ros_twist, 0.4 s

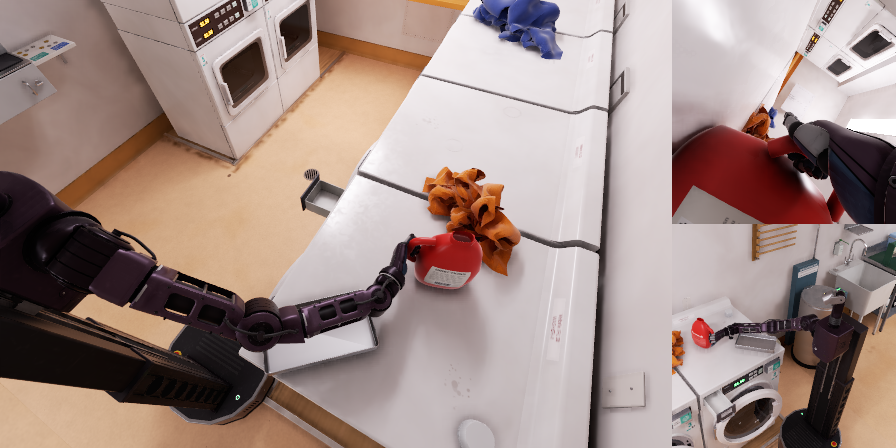R 497 -666 96, 68 -72 -15, 73 67 9, 0, tips 46 84 65, 19 45 72, 4 38 60, -10 40 62, -26 49 68. Camera 65 -646 805, 48 27 -84, 47 -88 -2

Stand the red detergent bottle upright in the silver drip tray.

twist: {linear: {x: 0.001, y: 0.000, z: 0.030}, angular: {x: -0.01, y: 0.00, z: 0.00}}
gripper: {position: 0.000}
thumb: {thumb_x: 0.000, thumb_y: 0.000, thumb_z: 0.000}
index: {index_x: -0.002, index_y: -0.008, index_z: -0.010}
middle: {middle_x: 0.000, middle_y: -0.003, middle_z: -0.005}
ring: {ring_x: 0.000, ring_y: 0.000, ring_z: -0.006}
little: {little_x: 0.000, little_y: -0.003, little_z: -0.004}
